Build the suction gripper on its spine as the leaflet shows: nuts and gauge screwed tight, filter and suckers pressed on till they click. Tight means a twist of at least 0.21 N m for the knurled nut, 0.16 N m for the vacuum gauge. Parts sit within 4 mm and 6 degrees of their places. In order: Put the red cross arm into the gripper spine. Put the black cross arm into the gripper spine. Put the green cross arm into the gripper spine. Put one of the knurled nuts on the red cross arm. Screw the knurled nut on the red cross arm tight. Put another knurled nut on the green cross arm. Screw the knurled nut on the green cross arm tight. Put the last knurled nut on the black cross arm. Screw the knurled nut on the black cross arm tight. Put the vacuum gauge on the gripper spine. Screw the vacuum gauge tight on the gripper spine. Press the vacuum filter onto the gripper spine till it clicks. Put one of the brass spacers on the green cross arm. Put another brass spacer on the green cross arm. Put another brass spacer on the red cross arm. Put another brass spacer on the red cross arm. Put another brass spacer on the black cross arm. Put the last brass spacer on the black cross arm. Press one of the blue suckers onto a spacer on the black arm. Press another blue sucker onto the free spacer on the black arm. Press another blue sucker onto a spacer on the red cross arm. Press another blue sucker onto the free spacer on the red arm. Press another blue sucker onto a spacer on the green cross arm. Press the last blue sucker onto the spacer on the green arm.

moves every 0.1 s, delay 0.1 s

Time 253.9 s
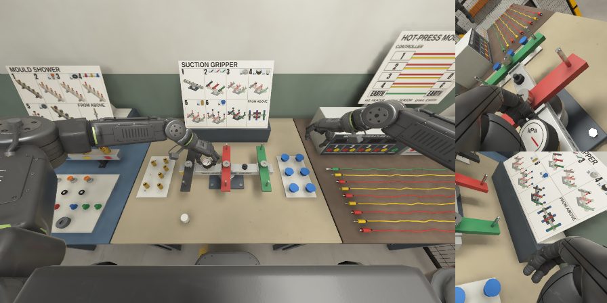C552 R584610348500600500436500577040t513513605i520565606m505565605r492534555l482533550e627560262 L481633339497600500401497490041t515487605i520434605m505434605r492467549l482466545e404560301 E500552

Re499503501 L502498496500451498500t499502500r500500502l501501502e489507491
L502499496500445499500e488532488
L500498500501436499500t498495500i500505500m500504500r500500506l500501505e496541492
L498498502503429499500m500505500l500500504
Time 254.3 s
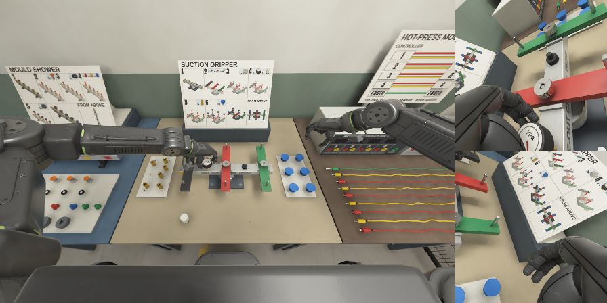C552 R584610348500600499436500577040t513513605i520565606m505565605r491534555l482533550e627560262 L482633338498600497423497436044t514489605i520433605m505432605r492467551l482467547e400559298 E500552

L499497503503436499500t499499500i499500500m501500500
L499498502503457500500t500496500i499500500m500502500r500499500
L499499500502487500500t501490499i499504500m500505499r500500498l501500498
L499500499501522501500t501484497i499507499m499507498e491490496
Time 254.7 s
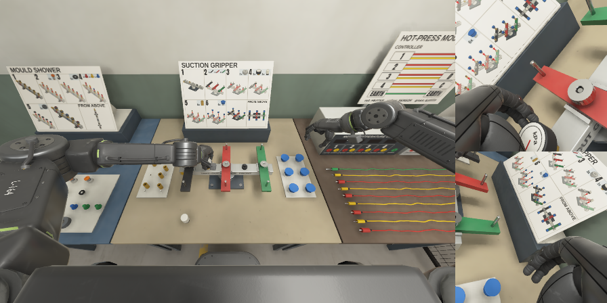C552 R584610348500600500436500577040t513513605i520565606m505565605r491534555l482533550e627560262 L481633339501600499478499403039t512486605i520435605m506434605r492466555l482467550e403571298 E500552

L498501498499549501500r500500497
L498501498499564500500t501484497i500508499m500508499l501500498e488464497
L499500499499567499500t500487497i500507499r500500498
L498499501500559498500t500489498r500500498l500500498
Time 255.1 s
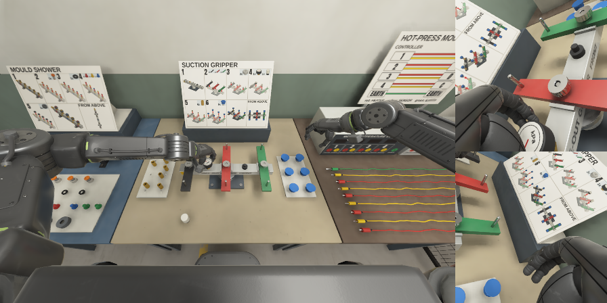C552 R584610348500600500436500577040t513513605i520565606m505565605r491534555l482533550e627560262 L482633338498600498432498427035t512483604i520437605m505435605r492466552l483467547e400565297 E500552

L499499503501551498500t501490498i499506499m501507499r500500498l500500498
L499499503501549499500t501491499i499504500m501506499r500500498e508514505
L500499502501556499500t499492499m500505499r500500498l500500498
L500499501499564498500i500503500m500504499r500499498
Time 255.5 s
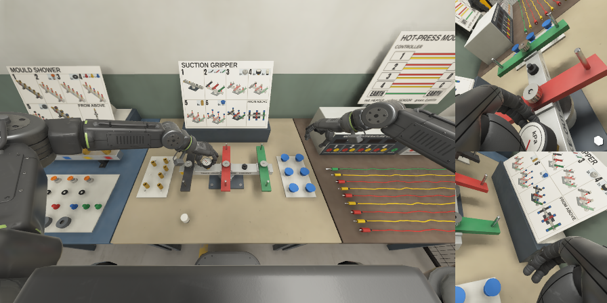C552 R584610348500600500436500577040t513513605i520565606m505565605r492534555l482533550e627560262 L481633339497600500402497480035t515485605i520438605m506436605r492467550l482467545e402557300 E500552

L500499500499569497500t496493498m500503499l500499499e535525520
L501499500498558497500t497495499i500502499m500502499r500499500
L501499500499517498500t499499500i499501500m500501500r500501501l500500501e512499508
L501499500500475499500t500501500i499499500m500499500r500501501
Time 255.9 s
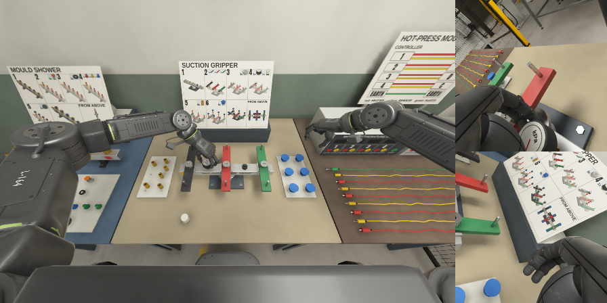C552 R584610348500600499436500577040t513513605i520565606m505565605r491534555l482533550e627560262 L481633339499600500412499548036t515485604i521437605m505436605r492466548l482466544e410567304 E500552

L500499499501444500500t500501500i499498500
L499499498501435500500t500501500i500498500m500498500e472472484
L500498498501439499500t500502500i500498500m500497500
L500497497500447498500t500503500i500497500m500496500e490474495
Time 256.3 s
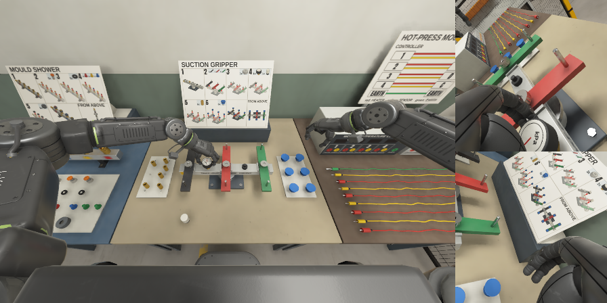C552 R584610348500600500436500577040t513513605i520565606m505565605r491534555l482533550e627560262 L481633339497600500400497493040t515487605i520434606m505434605r492467549l482467545e404561301 E500552

Re499498502 L502498496500452498500m500498500e490499493
L502499497500446498500t499501500r500500502l500500501e489527489
L500499499501438499500t498496500i500504500m500503500r500499506l500500505
L499498502502430499500t498494500i500505500m500505500
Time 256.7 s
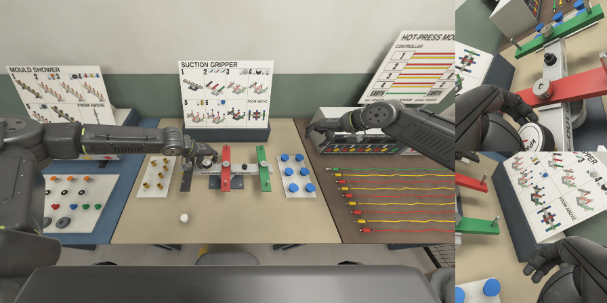C552 R584610348500600500436500577040t513513605i520565606m505565605r491534555l482533550e627560262 L481634338498600498421497438045t514490605i520432606m505432605r492467550l482467545e400558298 E500552

L499497503503433499500i500505500m500505500
L499497502503452499500i500501500m500502500
L499498501502480500500t500493499i499503499m500503499r500500499l500500499e509508505
L499499499501516500500t502486497i499505499m500505498r500500497l501500498
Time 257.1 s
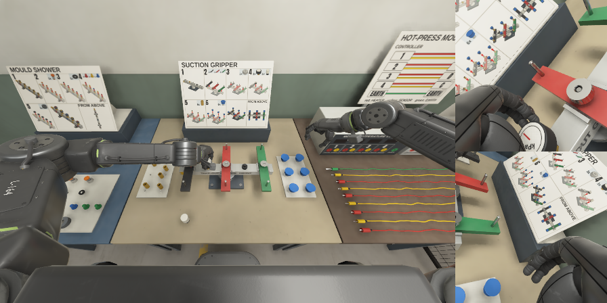C552 R584610348500600500436500577040t513513605i520565606m505565605r491534555l482533550e627560262 L481633339501600499477499403038t512486605i520436606m506435605r492466555l482467550e403570298 E500552

L499501499500544501500t503484497i499506499m499506498e486478494
L498501498499562500500t502487497i500504499m500504499l501500498
L499500498499567500500i500505499m500505499r499500498l500500498e497455504
L499499500500562499500t500489498r499500498
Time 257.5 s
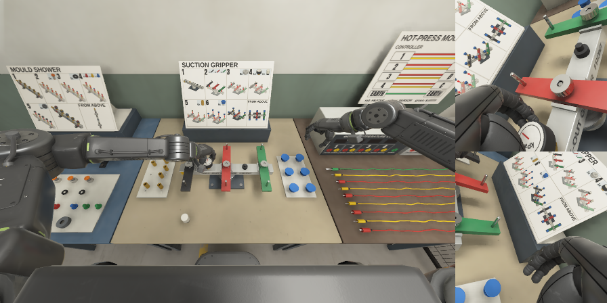C552 R584610348500600500436500577040t513513605i520565606m505565605r491534555l482533550e627560262 L482633338499600498435498424035t513483604i520436605m505434605r492466552l483467547e401565297 E500552

L499498503501553498500i499507499r500500498l500500498e509479509
L499498504501548498500t500489498m500508498r500500498e506510504
L500498503501553498500
L500498501500562498500t496488498i500504500m500505499r500499498l500499498
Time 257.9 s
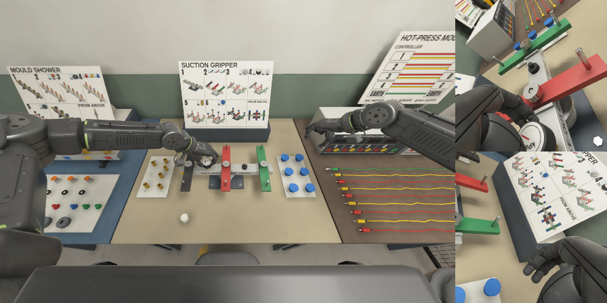C552 R584610348500600500436500577040t513513605i520565606m505565605r491534555l482533550e627560263 L481633339498600499403497477035t516484604i520437605m505436605r492466550l482467545e401557300 E500552

L500498501499569497500
L501498501499568497500t494489498m501504499r500499498e542515524
L502498500499549497500t494491498i499505499l500499499
L502497499499527498500t492493498i499505499m501503499r500499499
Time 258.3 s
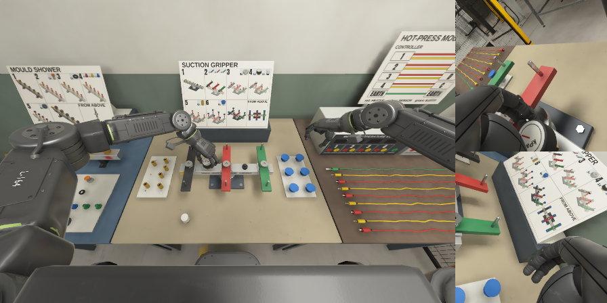C552 R584610348500600499436500577040t513513605i520565606m505565605r491534555l482533550e627560262 L481633339499600500413499549035t518483604i520436605m505435605r492465548l482466543e410567304 E500552

Lt491493498i500504499
L501498498t492490498
Lt494487497i500505499
hold
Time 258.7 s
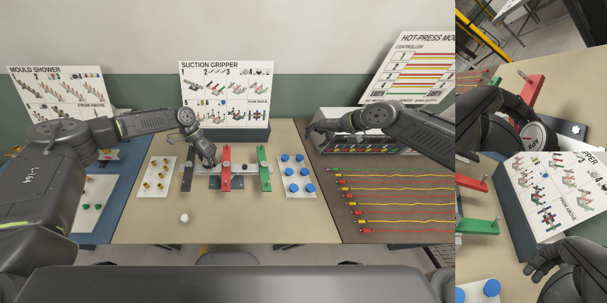C552 R584610348500600500436500577040t513513605i520565606m505565605r491534555l482533550e627560262 L481633339500600500421500561036t514485604i520437605m506436605r492464547l482465543e415567306 E500552

L500499499500500500500t496484497i499507499m500506499
hold
L500499499
hold
L501499499500495500500t497491499i500504500m500504500
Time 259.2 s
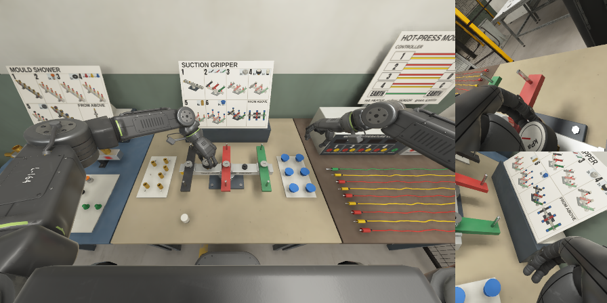C552 R584610348500600500436500577040t513513605i520565606m505565605r491534555l482533550e627560262 L481633339500600500420500561035t513484604i520437605m506436605r492464547l482465543e414567306 E500552

L501499499500480500500t500498500i500501500m500501500
L502499499500464500500t500501500i500499500m500499500
L501499499500453500500t500501500i500498500m500498500e473491485
L500498499500450500500t501501500i500497500m500497500
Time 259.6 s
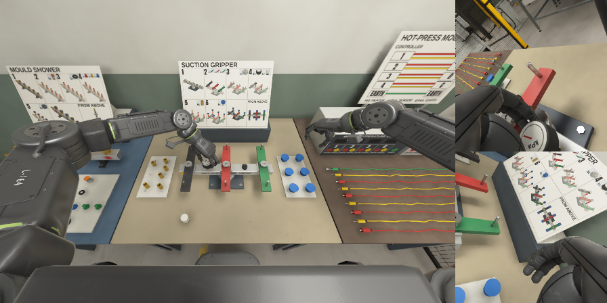C552 R584610348500600499436500577040t513513605i520565606m505565605r491534555l482533550e627560262 L481633339499600500408499539038t512487605i520436605m506436605r492464547l482465543e410566304 E500552

L499498498500449500500t501501500i500497500m500497500e477476487
L500498498500455499500t501504500i500496500m500496500r500500501l500500501
L500498498500470498500t500504500r500501503l500501503
Li500497500r500503504l501503504
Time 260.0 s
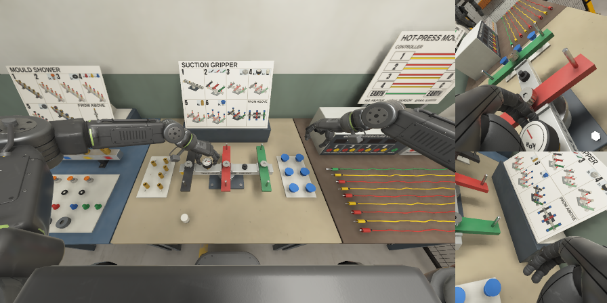C552 R584610348500600500436500577040t513513605i520565606m505565605r491534555l482533550e627560262 L481633339499600500401499484045t513490605i520432605m506432605r492464548l482465543e403560300 E500552

Lr500501505l501501504
Ll500500503
Lr500499503l500500502
Lt500498500i500502500m500502500r500500503l500500502
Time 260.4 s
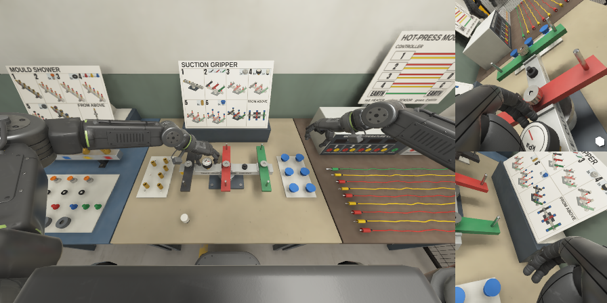C552 R584610348500600499436500577040t513513605i520565606m505565605r492534555l482533550e627560262 L481633339500600499403500477049t513492605i520430605m506430605r492466553l482467548e402557299 E500552

Lt500495500i500505500m500505500
L500500498500501500500
L500500498500502500500t500495500i500505500m500505500l500500501
L500500498500503500500t500496500i500505500m500505500
L500499499501504500500t500501500i500505500m500505500
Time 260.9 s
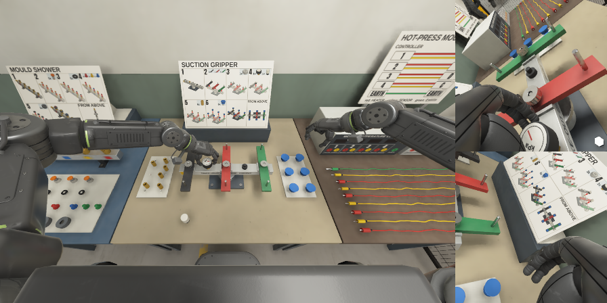C552 R584610348500600500436500577040t513513605i520565606m505565605r491534555l482533550e627560262 L481633339500600499402500478040t513488605i520435605m506436605r492466555l482467550e402558299 E500552

L500499499501506500500i500505500m499500500
L499499499500507500500t500497500i499501500m500501500
L499500499500509500500t500484497i499505499m500506498r500500498l500500498
L498500499500510500500t501477495i499508498m500509497l501500498
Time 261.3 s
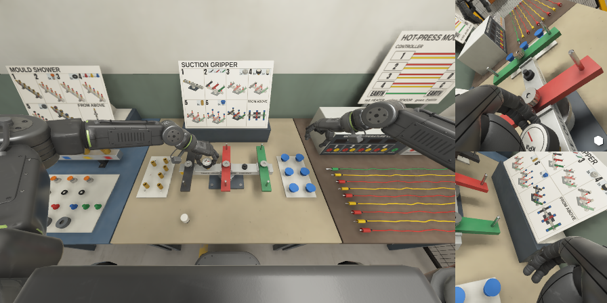C552 R584610348500600500436500577040t513513605i520565606m505565605r491534555l482533550e627560262 L482633339500600500401500484038t513489605i520439606m505437605r492466556l482467550e402559299 E500552

L499500499500511500500t501480496r500500497
L499499499500512500500t500479495i499511498m499511497l501500498
L500499498500512500500t499477494i499513497m500512496r500500498e506504504
L500499498500512500500t498474493i499514497m500513496r500500498l500500498
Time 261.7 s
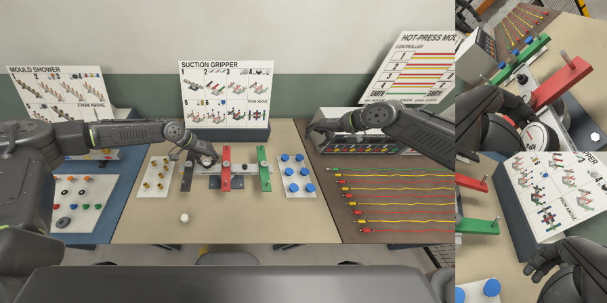C552 R584610348500600500436500577040t513513605i520565606m505565605r491534555l482533550e627560262 L481633339500600499400500496035t516485604i520438605m505438605r492466553l483467548e403561300 E500552

L500499498500512499500t497473492i498515496r500500498l500500498
L500499498500510499500t496473492r500500498
L499499499500508500500i498513497r499500498l500500498
L499499499500505500500
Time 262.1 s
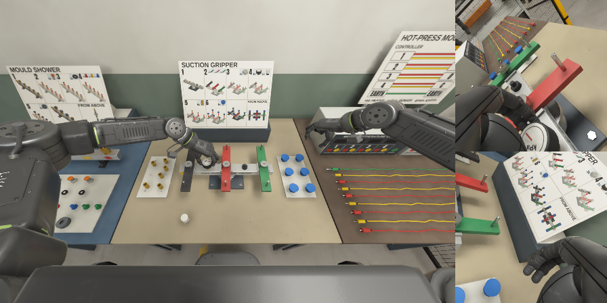C552 R584610348500600500436500577040t513513605i520565606m505565605r491534555l482533550e627560262 L482633339500600499400500509033t517485604i520440605m504439605r492466550l482467546e404563300 E500552

L500499499500499500500t494473492r500499498l500499498
hold
Lt493473492
hold
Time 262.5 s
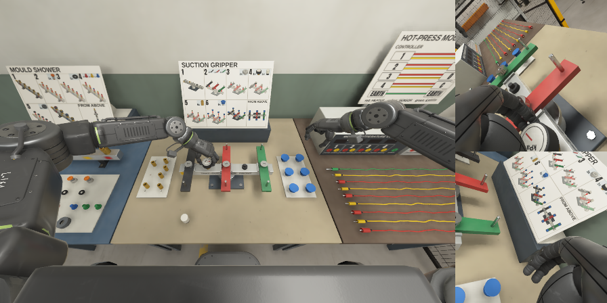C552 R584610348500600500436500577040t513513605i520565606m505565605r491534555l482533550e627560262 L482633339500600499400500510033t517485605i519439605m504439605r492465548l482466543e404563300 E500552

Lt492473492r499499499l500499499
hold
L499499499501504500500
L499498500501507500500
L499498500501509500500t491473492r500499500
L499498500500509500500
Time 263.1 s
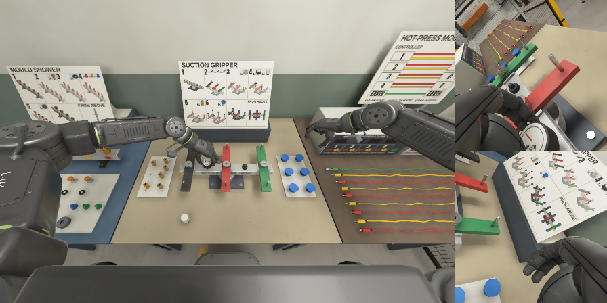C552 R584610348500600500436500577040t513513605i520565606m505565605r491534555l482533550e627560262 L481633339500600500401500512033t516485605i519439605m504439605r491465547l482465542e404563301 E500552

L499498500500508500500
L499498500500506500500
L499498500501505500500t490473491i500514496
L499498500501504500500
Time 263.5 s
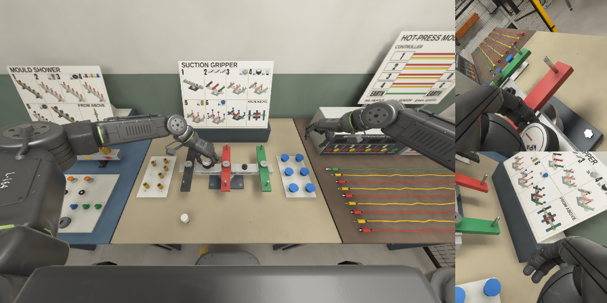C552 R584610348500600500436500577040t513513605i520565606m505565605r491534555l482533550e627560262 L481633339500600500402500520033t516485605i520439606m504439605r491464547l482465542e405564301 E500552

L499498500500504500500t489473491
L500498500500504500500
hold
L499500499500500500500i498512497m501514495
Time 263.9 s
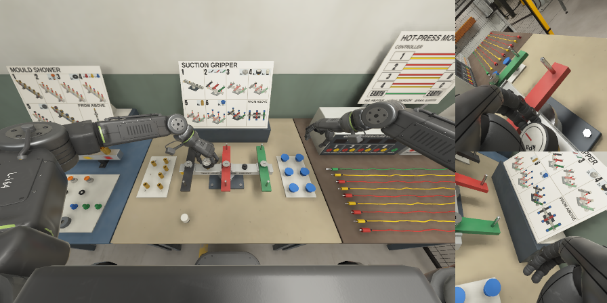C552 R584610348500600500436500577040t513513605i520565606m505565605r492534555l482533550e627560262 L481633339500600500403500524033t514485605i521440605m504438605r491464547l482465542e406565302 E500552

hold
hold
hold
hold
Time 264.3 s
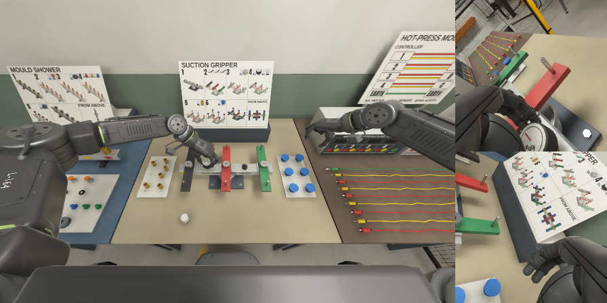C552 R584610348500600500436500577040t513513605i520565606m505565605r491534555l482533550e627560262 L481633339500600499403500523033t514485605i521440605m504438605r491464547l482465542e406565301 E500552

L499499500t491477493i498510497m500512496
L499498500t496490498i499504499m501505499
Lt500501500i501500500m501500500
Li500499500m500499500
Lt499502500i500499500m500499500
Lt499502500i500498500m500498500
Lt499504500i500496500m500496500
Lt499506500i499492500m500493500r500500503l500501501
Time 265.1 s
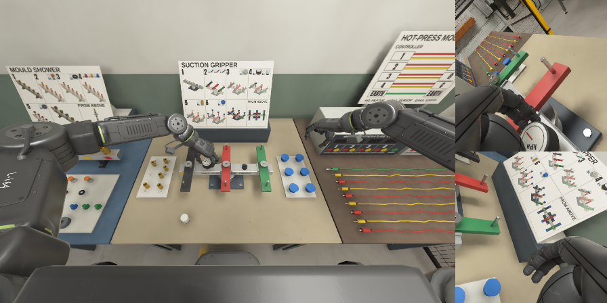C552 R584610348500600500436500577040t513513605i520565606m505565605r491534555l482533550e627560262 L481633339500600500403500523039t514488605i522437605m505435606r491464547l482465542e406565301 E500552

Lt499504500i499494500m500496500r500502505l500502504
Lt499501500i499497500r500501503l500501503
Lr500502504l501501505
Li499500500r500501504
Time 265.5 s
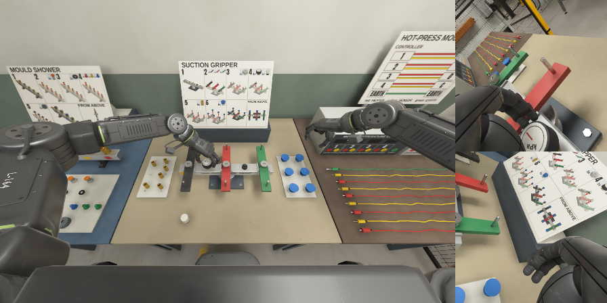C552 R584610348500600500436500577040t513513605i520565606m505565605r491534555l482533550e627560262 L481633339500600500403500524050t513492605i521430605m505430606r491465551l482467545e406565301 E500552

R495499497 L500496498t500499500r500501504l501501504
R489500494 L500489498r500500502l500500502
R479502489 L496480499500498500500
R469504485 L490473500500494500500
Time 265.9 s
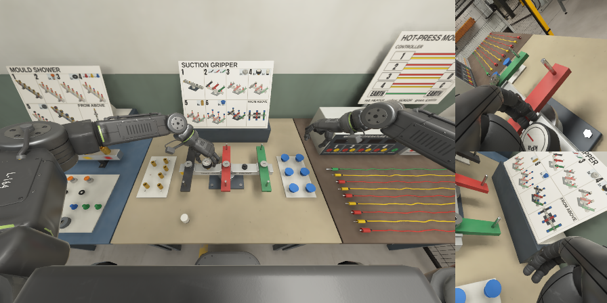C552 R583610347500600500436500577040t513513605i520565606m505565605r492534555l482533550e627560262 L481632338500600500403500524049t513491605i520430605m505430606r492466555l482468550e406564301 E500552

R457505480500499500500 L480471502500488500500
R448506476 L470473503500483500500
R441507472 L461478504500480500500e471483476
R438507470500499500500 L457483505500478500500
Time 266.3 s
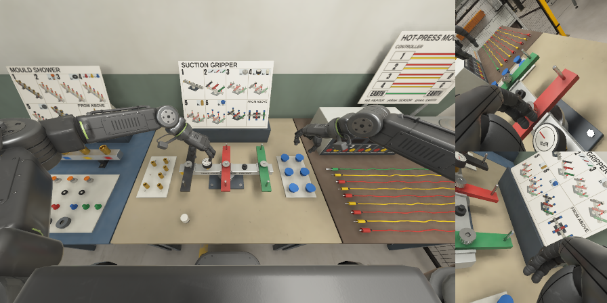C552 R571612342500600500435500576040t513513605i520565606m505565605r491534555l482533550e627561263 L476623339500600500401500513048t513491605i520430605m505430606r492466555l482467550e400559297 E500552

R437507470 L456486505500478500500
R437507470500498501500 L456489505500477500500
R437508471e483512532 L457490505500478500500
R437508470500498501500 L458491505500477500500
